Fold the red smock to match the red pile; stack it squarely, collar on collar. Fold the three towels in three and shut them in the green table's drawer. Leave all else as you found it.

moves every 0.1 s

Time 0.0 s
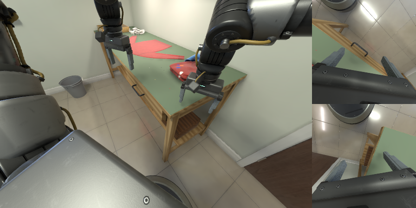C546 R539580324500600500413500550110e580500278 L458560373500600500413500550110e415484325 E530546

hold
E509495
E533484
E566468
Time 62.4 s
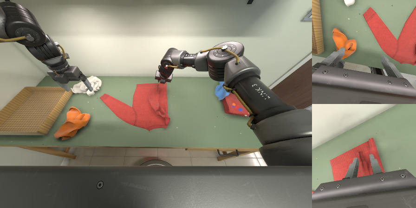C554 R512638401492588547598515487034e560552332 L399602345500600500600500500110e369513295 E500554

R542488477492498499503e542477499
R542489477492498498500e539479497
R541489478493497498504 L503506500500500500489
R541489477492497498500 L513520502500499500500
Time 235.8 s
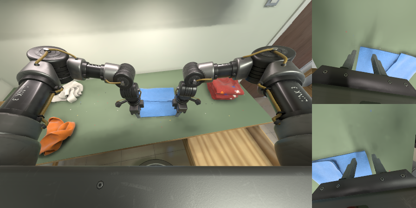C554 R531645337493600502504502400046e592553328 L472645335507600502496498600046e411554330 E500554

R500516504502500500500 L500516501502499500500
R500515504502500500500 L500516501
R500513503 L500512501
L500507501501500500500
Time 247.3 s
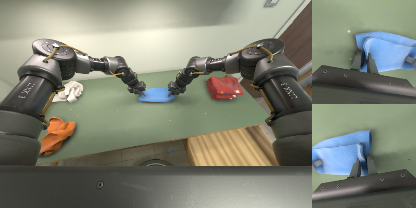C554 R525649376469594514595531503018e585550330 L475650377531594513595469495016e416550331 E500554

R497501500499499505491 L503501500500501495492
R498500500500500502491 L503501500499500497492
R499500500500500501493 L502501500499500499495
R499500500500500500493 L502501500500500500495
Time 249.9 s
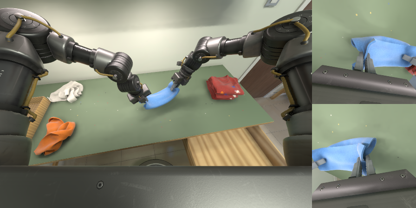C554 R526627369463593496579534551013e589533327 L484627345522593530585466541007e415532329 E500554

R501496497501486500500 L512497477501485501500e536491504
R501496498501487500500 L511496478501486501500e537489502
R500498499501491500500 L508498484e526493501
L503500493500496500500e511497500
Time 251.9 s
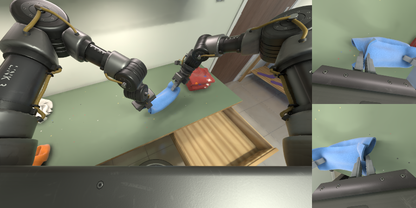C554 R527625368464593491569533564012e584531330 L489626337516593534576466556007e426528328 E500554

B500500423
B500500420
B500500417
B500500418
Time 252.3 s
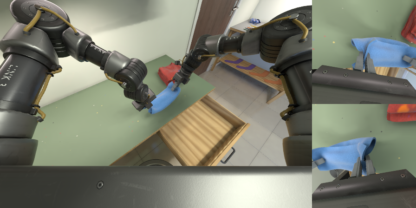C554 R527625368463593491569534564012e584531330 L489625337516593534576466556007e426528328 E500554

B500500420
B500500421
L500500499 B500500426
B500500430
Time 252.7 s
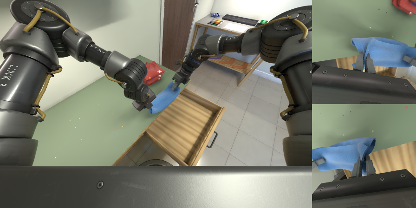C554 R527625368463593491569534564012e584531330 L489625337516593534576467556007e426528328 E500554

B500500435
B500500444
B500500452
L498500500 B500500461
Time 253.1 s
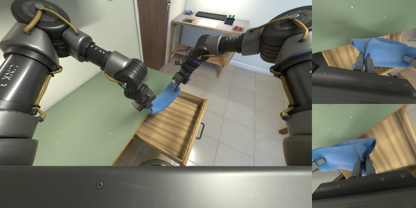C554 R527625368463593491569534564012e585531329 L489626337516593534576467556007e427528329 E500554

B500500470
R498500500 B500500481
B500500491
R498499501 L498499499
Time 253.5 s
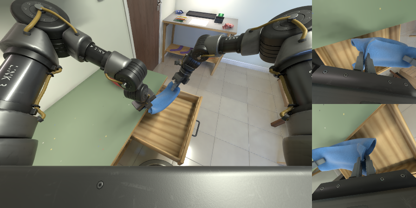C554 R526625368463593491569534564012e586531328 L489626337516593534576467556007e429528330 E500554

hold
hold
hold
L500500500500500500500
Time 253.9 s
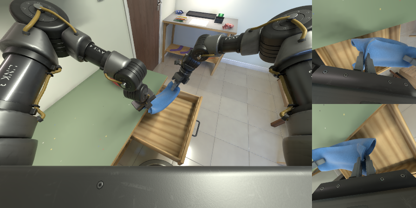C554 R526625368464593491569534564012e586531328 L489625337516593534576466556007e429528330 E500554

R500500500 L500500500
hold
hold
hold
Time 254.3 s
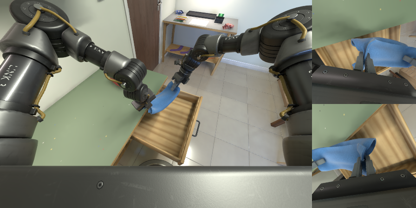C554 R526625368464593491569533564012e586531328 L489625337516593534576466556007e429528330 E500554

R499506501501495501500 L506506495501495501500
R498513502501489501500e495514504 L511513490501490502500
R498518502501486502500 L515517487502487502500
R498518502502486502500 L516517487502487502500
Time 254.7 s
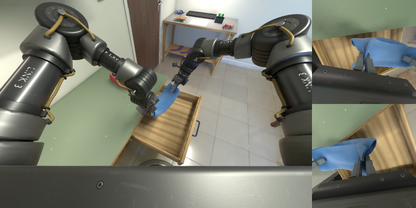C554 R525630369463592487559534573012e584536329 L493630334510592537568467565007e439530330 E500554

R497518502502486502500 L516518487502487502500
R496517502502486502500e489518505 L514518487502486503500
R496519502502486502500 L513519488502486502500
R496521503502487502500 L512520490502487502500
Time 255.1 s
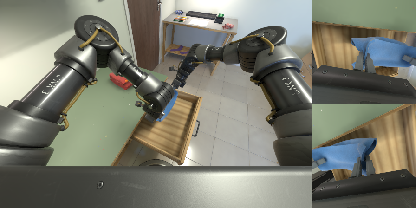C554 R524638370464591482543533584012e579542331 L498638329500591541557467575007e458536328 E500554

R497524503502491502500 L508524492501490502500
R495526502502495503500e493525502 L504526495501494503500
R495529503502497503500e494528501 L500529498501496503500
R494531503502497502500e490529502 L499531500501497502500
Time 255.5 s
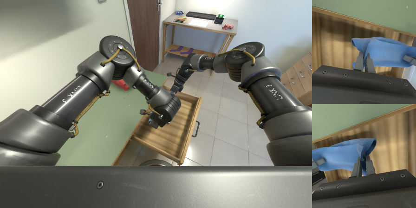C554 R522650371462590481535533588012e575552332 L500650328493591542551467579007e468546326 E500554

R495532502501497502500 L498532500501498502500
R495530503501498502500 L497530501501498502500
R495528503 L497528500
R495528502 L497527500500499500500
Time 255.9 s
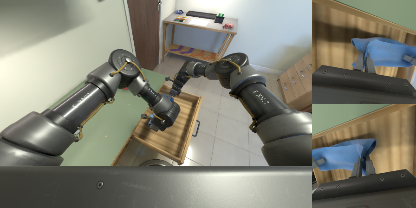C554 R520660372460590481532533589012e570562331 L499660328490590543551468580007e470556325 E500554

R495527503501500499500 L496526501e489529502
R495526503 L495526502499499499500e486529502
R495524502500500499500 L495525502e484531501
R497523502500500499500 L496523502500500499500e484529500
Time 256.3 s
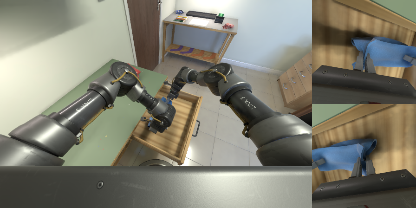C554 R519670373461590481533533589012e563571330 L498670329491590542550468580007e466566325 E500554

R497521501500500499500 L497521500500500498500
R498519501500500499500e478525492 L497519500
R499517501500500499500e478525490 L498517500
R500515500500500499500e480522490 L499514500499500499500e491517499
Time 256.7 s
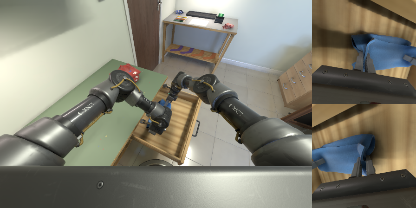C554 R518677373462591480533533588012e554581327 L497678329492590542550467580007e462575325 E500554

R500509500e488513494 L500509500e491512499
R499504500500500499500e495505498
Re499500500
hold
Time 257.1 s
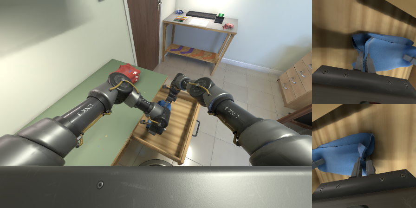C554 R518679373463591480533533588012e551584325 L497679329493591542550467580007e460577325 E500554

hold
R504503499499500499500 L503503497499499499500
R507506498499500498514 L505506494499499499519e497510498
R507506500502501498500 L503506492497499500500
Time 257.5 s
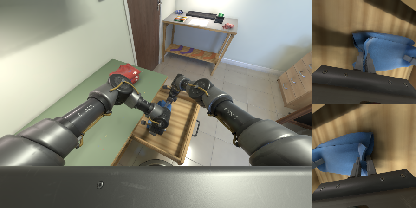C554 R520680373465591480534533588023e551585325 L498680328494591541549467581012e460579324 E500554

R505503505505501497522 L499503492494498502531
R504501507506501497500 L497501493493498503500
R506502511507502496513 L496501493493498503517
R504500509506502497500 L497500493494499503500
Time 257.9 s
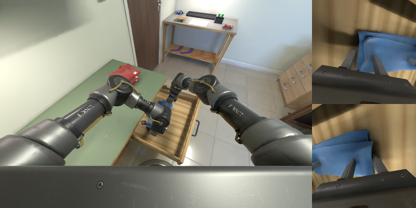C554 R521680376468594488537524590050e555582327 L497680325490594533548476584050e459580325 E500554

R507500512505502497500 L496499491494499502500
R504493512503500499500 L494494489
R506488514 L492488487
R506483514 L493484485
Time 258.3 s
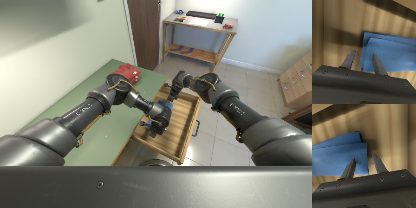C554 R523677380470595491538520590050e555580327 L494677320488595529548480586050e458579325 E500554

R506482513 L494482486e507482503
R505477511 L495477489e511473504
R505471507500501500500 L496471493e512464505
R508464500499504499500 L495464497499503500500e505456507
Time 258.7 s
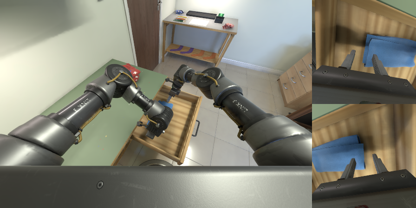C554 R525668383470595492539520590050e556575329 L492668317489595529548479585050e461570326 E500554

R511461493498508498500 L493461500498507499500e492454510
R513459489498510497500 L491460502498510497500
R513458488498510497500 L491460503498510497500
R513458488498510497500 L491460504498510497500e476459506
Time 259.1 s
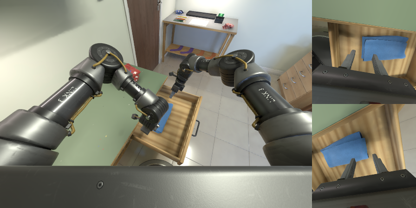C554 R530652380472596494551520584050e572559332 L489652317495596528557480579050e456553330 E500554

R513461489498509497500 L492462504498510498500e480453503
R509474492498506498500 L495475502499507498500e489465500
L498489500e494484500
R501500499499501500500 L499499500
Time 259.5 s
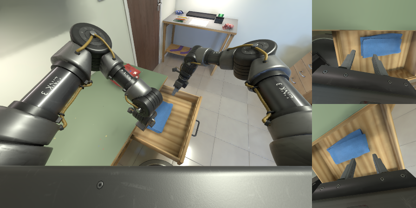C554 R533643377474596494557520580050e580551331 L487644318500596527563479575050e450541331 E500554

R500501501
hold
hold
hold
